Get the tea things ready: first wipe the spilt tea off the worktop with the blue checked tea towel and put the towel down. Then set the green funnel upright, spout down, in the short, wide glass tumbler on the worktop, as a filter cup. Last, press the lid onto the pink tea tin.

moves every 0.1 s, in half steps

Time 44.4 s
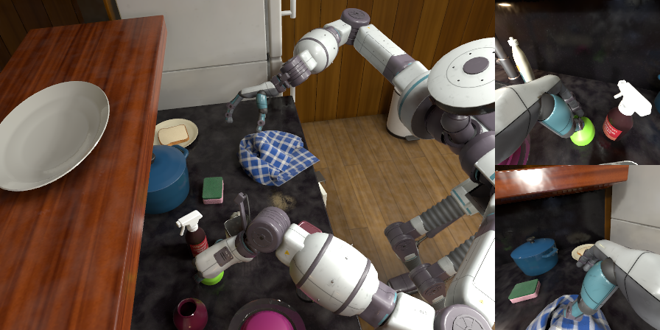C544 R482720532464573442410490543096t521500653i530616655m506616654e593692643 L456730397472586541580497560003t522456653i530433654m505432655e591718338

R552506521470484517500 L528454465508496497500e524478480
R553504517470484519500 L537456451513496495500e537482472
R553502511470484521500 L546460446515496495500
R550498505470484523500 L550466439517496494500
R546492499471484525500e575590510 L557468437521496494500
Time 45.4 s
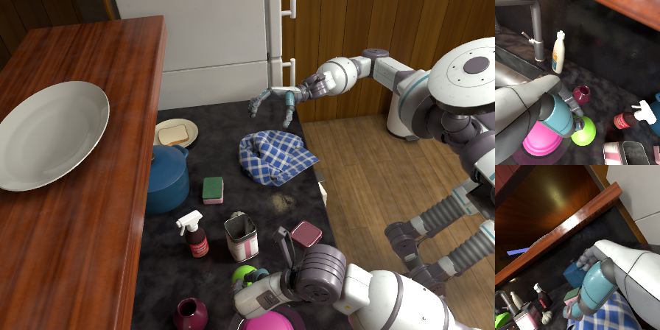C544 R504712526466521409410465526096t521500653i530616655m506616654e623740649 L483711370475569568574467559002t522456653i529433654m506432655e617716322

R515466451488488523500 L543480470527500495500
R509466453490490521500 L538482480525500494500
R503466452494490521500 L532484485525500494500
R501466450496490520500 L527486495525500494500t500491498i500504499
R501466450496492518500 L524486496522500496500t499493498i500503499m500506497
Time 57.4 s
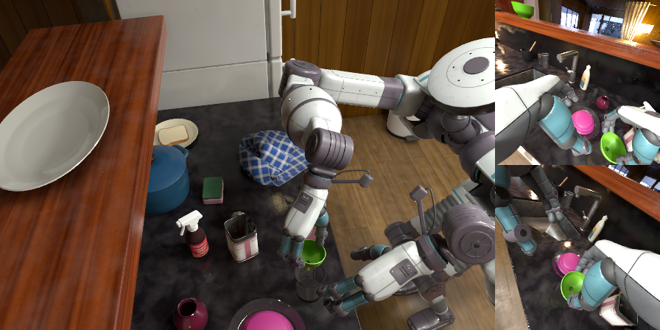C544 R521705386511599494426504433054t521521654i529596654m506596654e527675521 L533687359452576544567500574097t521500654i530384655m505383655e667707311

hold
hold
R500508498502500498500
R498520496503500494500
R497542494505500490500
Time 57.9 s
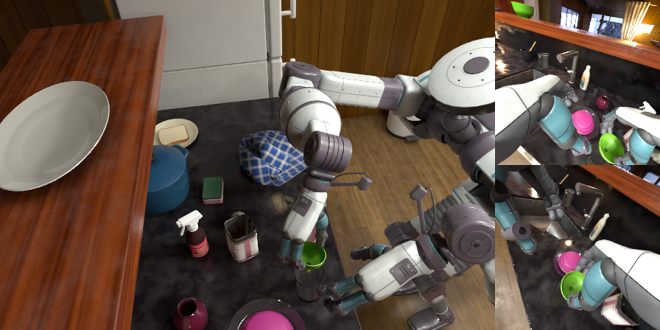C544 R521707386514599495426507433054t521521654i529596654m506596654e527676520 L533687359451576544567500574097t521500654i530384655m505383655e667707311

R493558491505500488500
R495566491505500488500
R497564494505500490500
R498546496503500494500
R500528498
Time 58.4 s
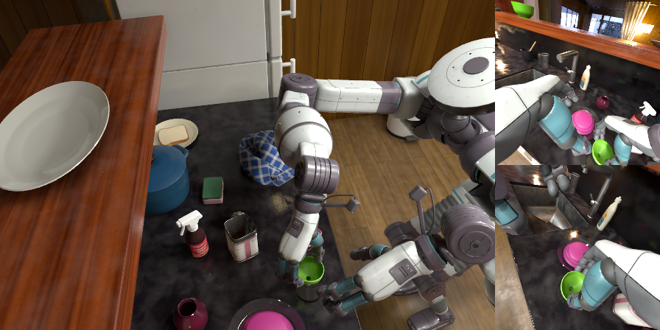C544 R520722384522598499427516434054t521521654i529596654m506596654e525685517 L533687359452576544567500574097t521500654i530384655m505383655e667707311

R500512500500500498500
R500506500
R500502500
hold
hold
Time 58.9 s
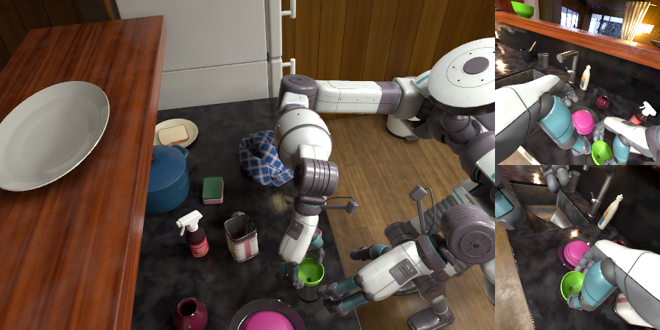C544 R520723385523597499427516434054t521521654i529596654m506596654e525686517 L533687359452576544567500574097t521500654i530384655m505383655e667707311

R500500500
Rt501509499
Rt501504499i500499500m500501500
Rt500496499i500505500m500506500
Rt500490499i500508500m500509500
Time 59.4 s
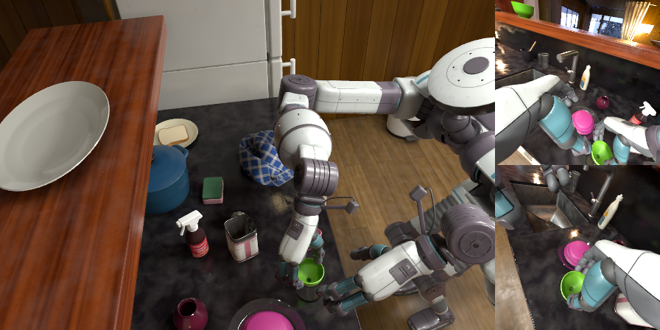C544 R520723385523597499427516434059t521520653i530599654m506599654e525686517 L533687359452576544567500574097t521500654i530384655m505383655e667707311

Rt500489500i500508500m500508500
Rt500493500
hold
hold
R500498500
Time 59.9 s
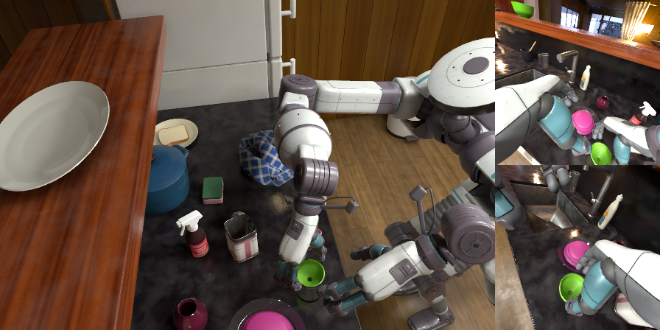C544 R520723385523597499427516434074t521511653i530605654m506605654e525686517 L533687359452576544567500574097t521500654i530384655m505383655e667707311

R500490500
R500480500
R500474500
R500474500
R500484500
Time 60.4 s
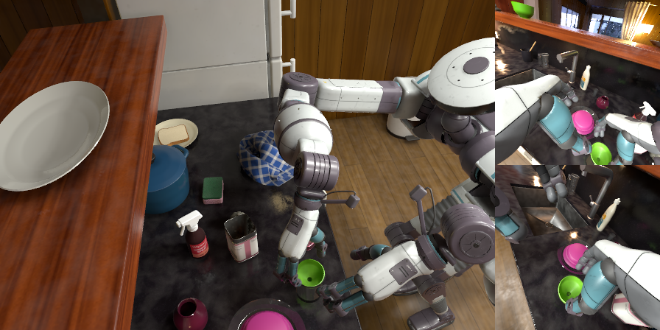C544 R520718385523597499427516434074t521511653i530605654m506605654e525684517 L533687359452576544567500574097t521500654i530384655m505383655e667707311

hold
hold
hold
hold
R500490502 L501504510500500498500
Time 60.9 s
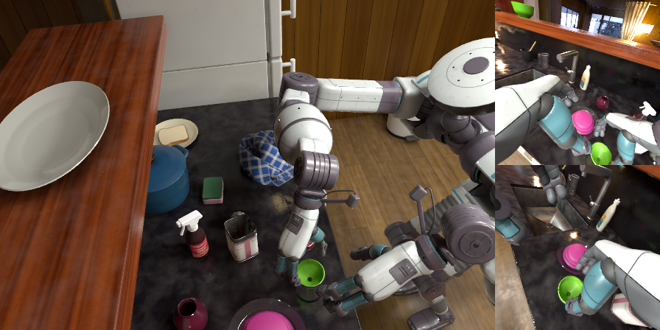C544 R520718385523597499427516434074t521511653i530605654m506605654e525683517 L533687359452576544567500574097t521500654i530384655m505383655e667707311

R497480508498502500500 L501508526e490492499
R487468525494504497500 L499518552499500494500
R475462548488506495500 L497524574495500491500
R460460576484508494500 L493534592493500489500
R452468596483510492500e493510610 L490540601491502487500
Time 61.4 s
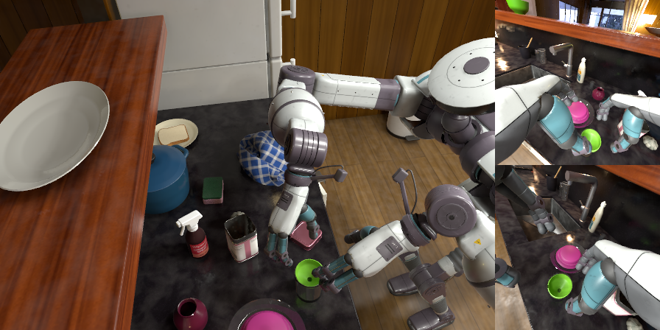C544 R515709396525596490424513436074t521511653i530605654m506605654e524683528 L533693376456580541567498574097t521500654i530384655m505383655e658706312

R451474606483512492500e496520618 L487544605491502487500
R455478606483512492500e502526619 L486546603489502489500e400494516
R457482606484512494500 L486550601489500489500
R457478604484512494500 L484552601489500489500
R461484605486512495500 L482558599487500489500
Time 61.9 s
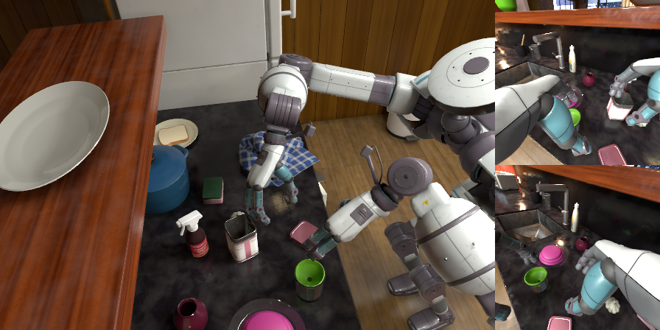C544 R504703422528592472418508443074t521511653i530605654m506605654e525689558 L530706402465587534567499574097t521500654i530384655m505383655e631706316

R463482603484512494500 L480560596487502489500e385496545
R468480601484512496500 L481566593487502489500e390498549
R469478603486512497500 L483570589487500489500e403488546
R471476606486512497500 L484578583487500491500e415478548
R471476606486512497500 L485582573487500491500e427466547
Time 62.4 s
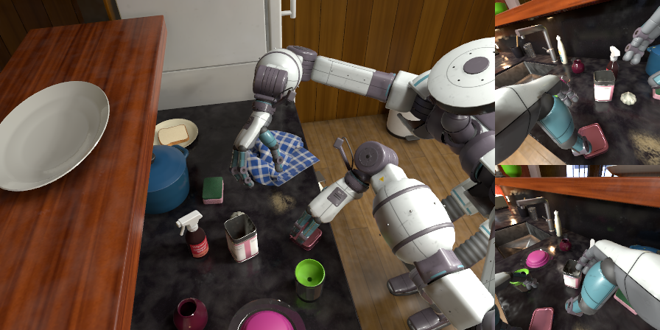C544 R495698448527586457412503452074t521511653i530605654m506605654e533696584 L525725424473594523567501574097t521500654i530384655m505383655e605704328

R474476598486512499500 L486580555489500493500e444480537
R479478584488512499500 L490574537490500495500e455504532
R488484559492508499500 L496556518e474516519
R492488535496504500500 L499536506498500498500
R496496516498502500500 L500518498
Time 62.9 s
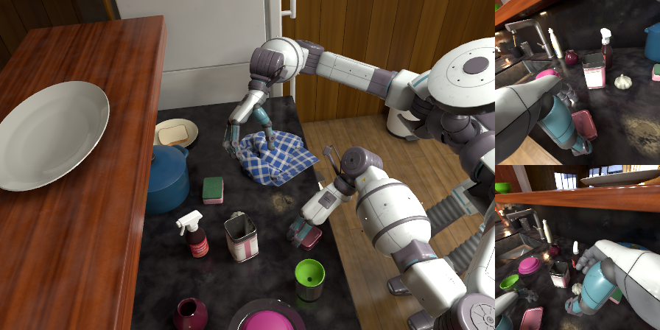C544 R491693465523582448409500459074t521511653i530605654m506605654e541699601 L524740431477596517567503574097t521500654i530384655m505383655e595704334

L500506500
hold
R500500500
hold
hold
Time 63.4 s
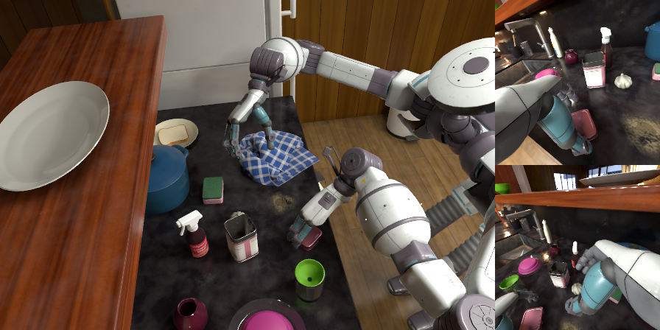C544 R491693465523582448409500459074t521511653i530605654m506605654e542700601 L524740431477596517567503574097t521500654i530384655m505383655e595704335

L502500498
hold
L500500498
hold
hold
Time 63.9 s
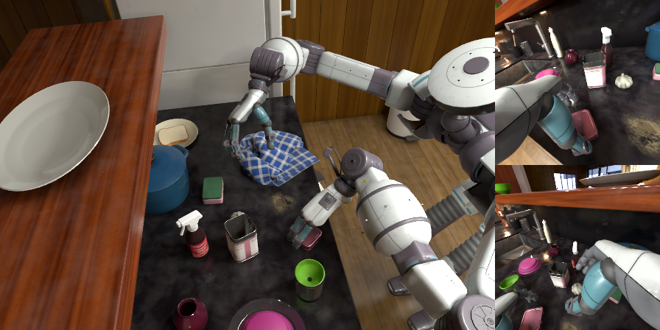C544 R491693465523582448409500459074t521511653i530605654m506605654e542700601 L524740431477596517567503574097t521500654i530384655m505383655e595704334

hold
L500510500
L500522502500502500500
L500530502
L500528500500502500500
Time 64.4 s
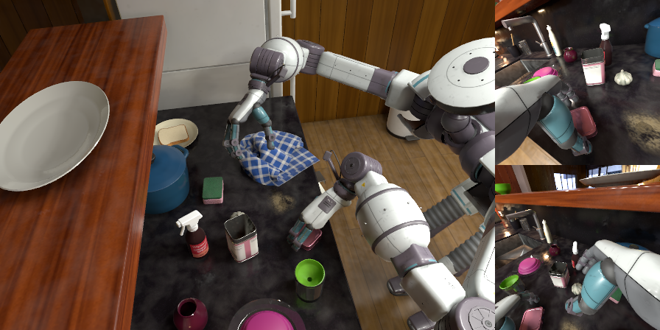C544 R491693465523582448409500459074t521511653i530605654m506605654e542700601 L524745431477596518568503573097t521500654i530384655m505383655e595707334

L500522500
R500500500 L500514500
hold
hold
Li500502500m500501500
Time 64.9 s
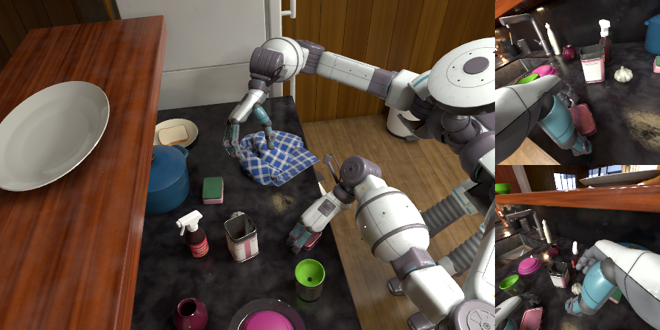C544 R491693465523582448409500459074t521511653i530605654m506605654e542700601 L524747431477596518568503573097t521500654i530384655m505383655e595709334

Lt500496500i500505500m500504500
Li500505500
Li500505500m500504500
Lt500497500i500505500m500505500
Lt500497500i500505500
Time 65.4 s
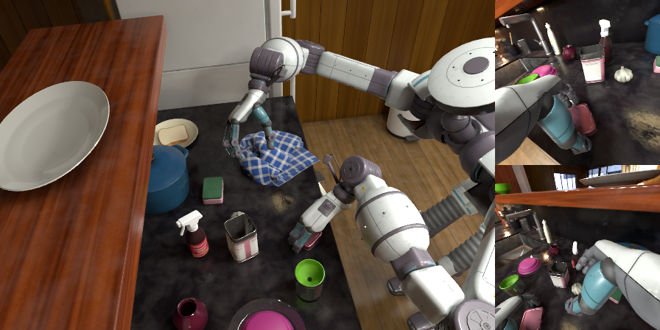C544 R491693465523582448409500459074t521511653i530605654m506605654e542700601 L524747431477596518568503573084t521496654i530392655m506390655e595709334

Lt500497500i500505500m500505500
Lt500497500i500505500m500505500
Lt500497500i500505500m500505500
Lt500501500i500501500m500501500
Lt501488500i500507500m500504499
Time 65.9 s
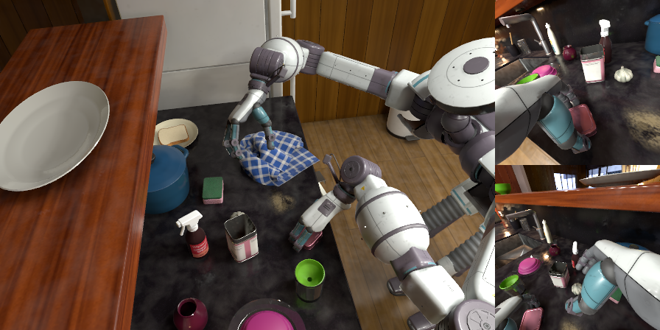C544 R491693465523582448409500459074t521511653i530605654m506605654e542700601 L524747431477596518568503573079t521495653i530396655m506395655e595709334

Lt501473499i499516499m500508499
Lt502462495i499523497m500512497
Lt502464496
Lt502463495i500524497m501514498
hold
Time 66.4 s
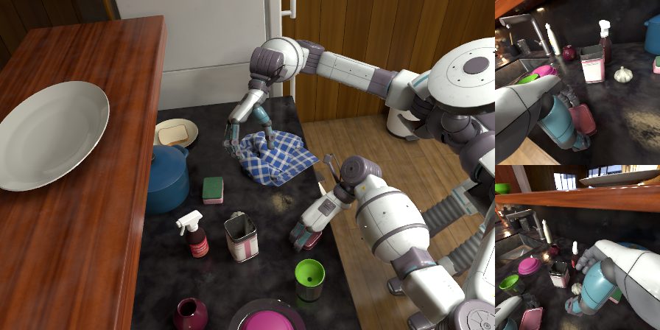C544 R491693465523582448409500459074t521511653i530605654m506605654e542700601 L524747431477596518568503573074t521491654i530398655m506395655e596708334

Lm501514498
L500500500
L500490500
L498474500500502500500e502484498
L494450499500504498500i499518497m500516497e502466500
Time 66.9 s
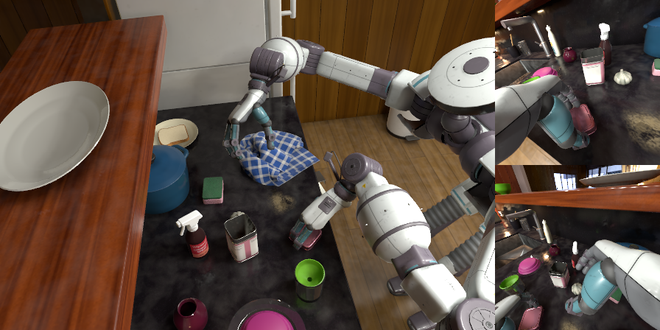C544 R491693465523582448409500459074t521511653i530605654m506605654e542700601 L524743431477596518569503573067t522487654i530402655m506397654e596707334

L486424499500506500500t502464494i499522496m500519497e502456502
L472406497500510500500e502456502
L456400496500516500500e504458500
L437406492500520500500t502463493i500525495e500466504
L423416488500522502500e498476504
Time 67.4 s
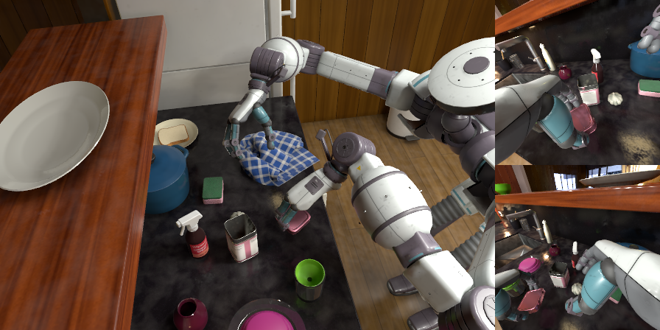C544 R491693465523582448409500459074t521511653i530605654m506605654e542700601 L513720430480596520577503563065t521486653i530402655m506399655e596696335

L411432487502524502500e493484507
L401442484502526502500e489492509
L396462479502526502500e485502511
L392482475502524504500e480508514
L402510472500516504500
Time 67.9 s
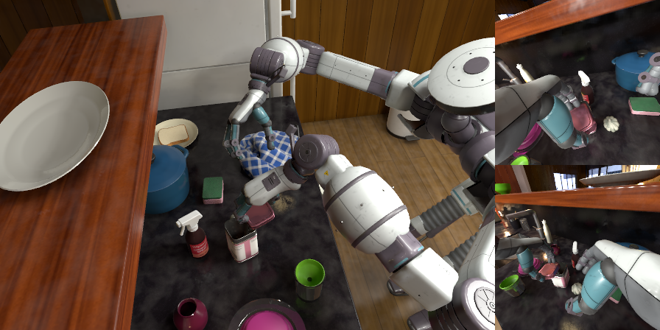C544 R491693465523582448409500459074t521511653i530605654m506605654e542700601 L487709425484596525589503545065t521486653i530402655m506399655e592694338

L418530474
L444534482
L465524490
L484514496
hold
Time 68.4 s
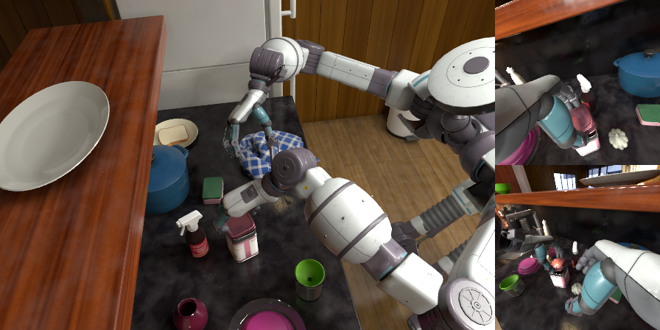C544 R491693465523582448409500459074t521511653i530605654m506605654e542700601 L477714422484596524590504543065t521486653i530402655m506399655e588698340

hold
L500504498502500502500
hold
hold
L500504502492500495500
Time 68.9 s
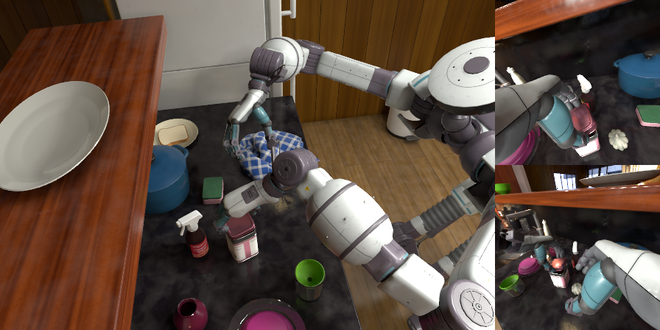C544 R491693465523582448409500459074t521511653i530605654m506605654e542700601 L477714422483595525590505543065t521486653i530402655m506399655e588699340

L498504502485500490500
L497504506481500488500e477472524
Re502496502 L500504504481500490500
L502508504482498496500
L502508504488500501500
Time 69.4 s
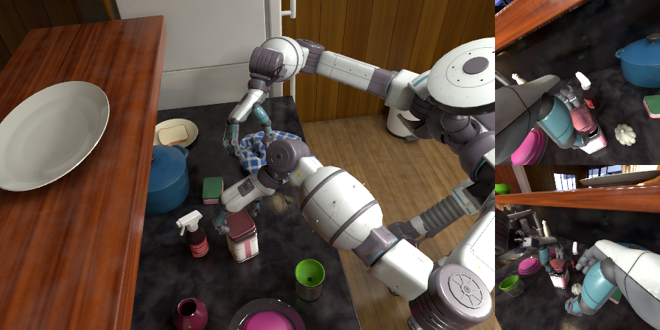C544 R491693465523582448409500459074t521511653i530605654m506605654e542699601 L477716422489599509590506543065t521486653i530402655m506399655e584693345

L503514506494500501500
L501508506
L501504508498500500500
L503500508496500500500
L503502508492500503500
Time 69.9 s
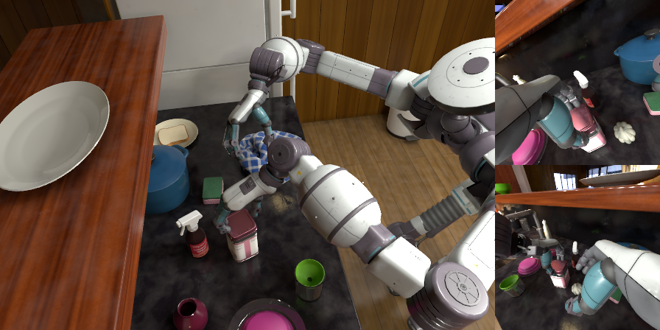C544 R491693465523582448409500459074t521511653i530605654m506605654e542699601 L477717424489599506590508543065t521486653i530402655m506399655e583693346

L503508508487500505500
L501514506485500505500
L500514502487500505500
L500510500t504464493m500516496
hold
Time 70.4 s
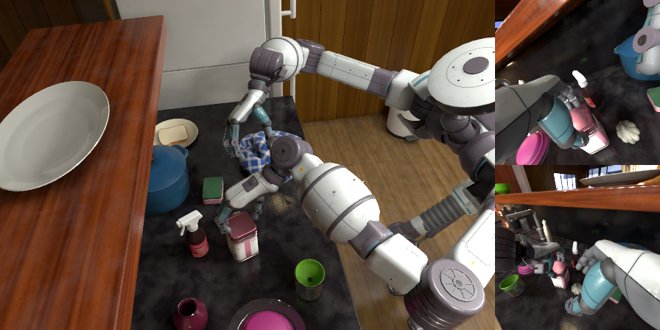C544 R491693465523582448409500459074t521511653i530605654m506605654e542699601 L478720424485599496590515542065t521486653i530402655m506399655e582692347

hold
hold
hold
hold
hold
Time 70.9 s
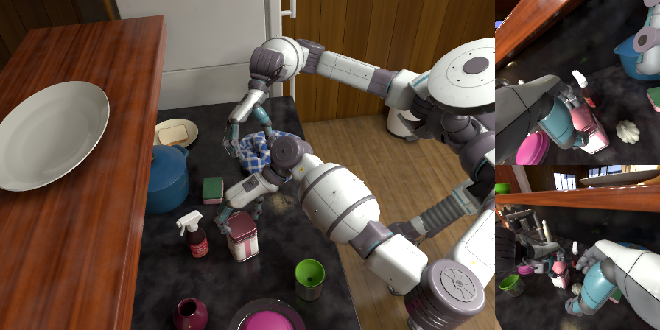C544 R491693465523582448409500459074t521511653i530605654m506605654e542699601 L478720424485599497590515542065t521486653i530402655m506399655e582692347

L500502500
hold
hold
hold
L500506500
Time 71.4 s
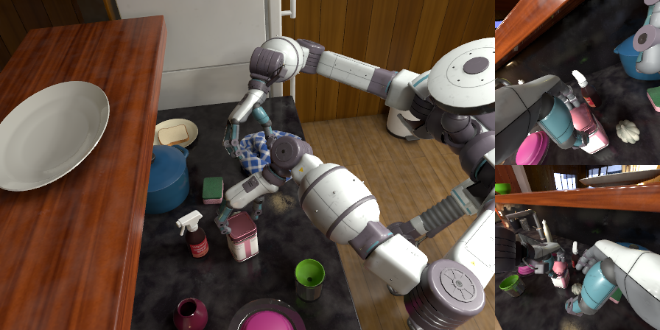C544 R491693465523582448409500459074t521511653i530605654m506605654e542699601 L478720424485599497590515542065t521486653i530402655m506399655e582693347

L500514500
L500520500
L500522500498500498500
L498522500
hold
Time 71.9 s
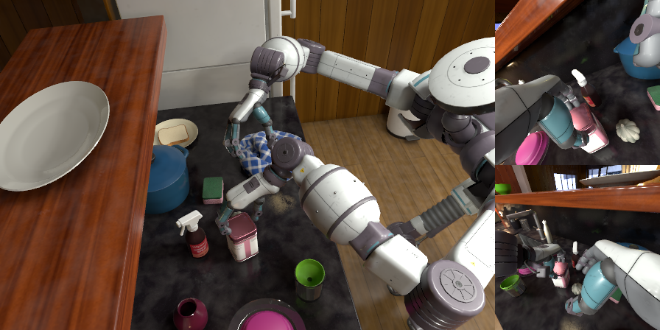C544 R491693465523582448409500459074t521511653i530605654m506605654e542699601 L478722424484599495589517542065t522485653i530401655m506398655e581694347

hold
L498526498
L496532498
L496536498
L496540500e500508498
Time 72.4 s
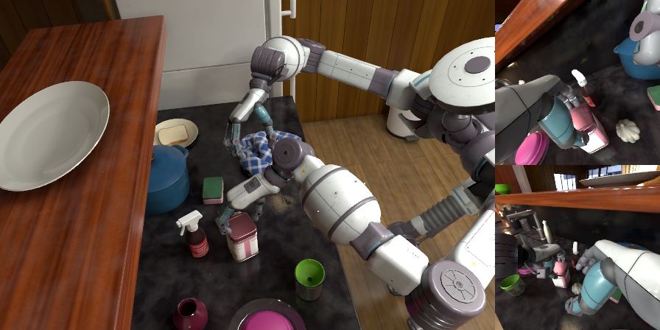C544 R492692465523582448409500459074t521511653i530605654m506605654e542699601 L478722425483598495589517541065t522485653i530401655m506397655e581694347

L496542498
hold
L494540497
hold
hold
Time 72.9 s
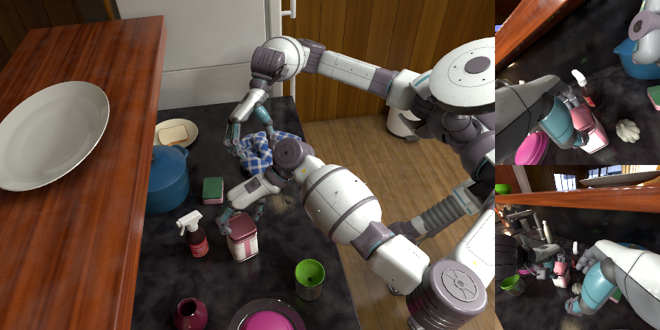C544 R492692465523582448409500459074t521511653i530605654m506605654e542699601 L478722425483598495589518541065t522484653i530401655m506397655e582693347

L494530497
L494520497
L494508497
L496498498
L496492500
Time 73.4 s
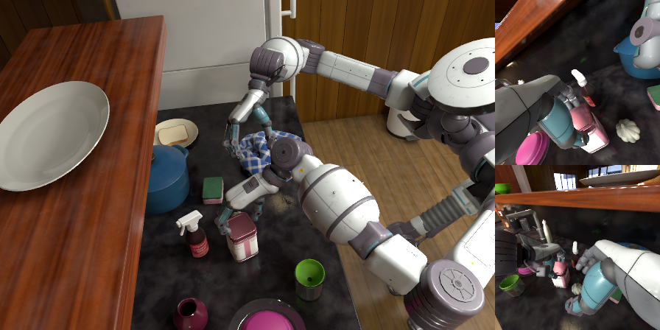C544 R491693465523582448409500459074t521511653i530605654m506605654e542699601 L478721424485599496590516542065t522485653i530401655m506398655e581693347

L498488500
L502484500
L502486500
hold
hold
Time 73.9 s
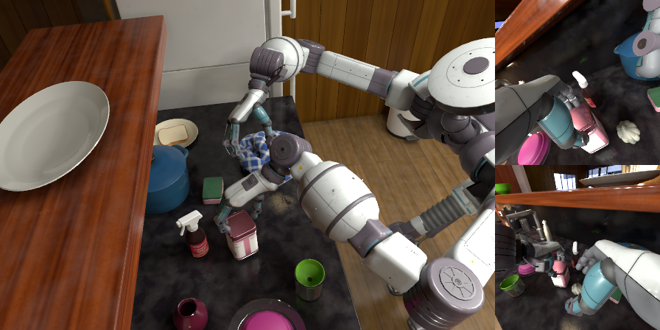C544 R491693465523582448409500459074t521511653i530605654m506605654e542699601 L477719424486599496590515542065t522485653i530401655m506398655e581692348

hold
hold
L502498500
L502500500
L500506500
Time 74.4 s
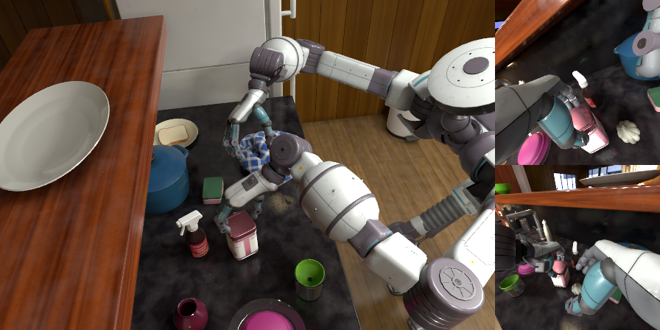C544 R491693465523582448409500459074t521511653i530605654m506605654e542699601 L478719424485599496590515542065t522485653i530401655m506398655e581692348

L500510500
L500512500
L502508500t501482498i500513498m500508498
Lt501500500i500499500m500501500
Lt500501500m500499500
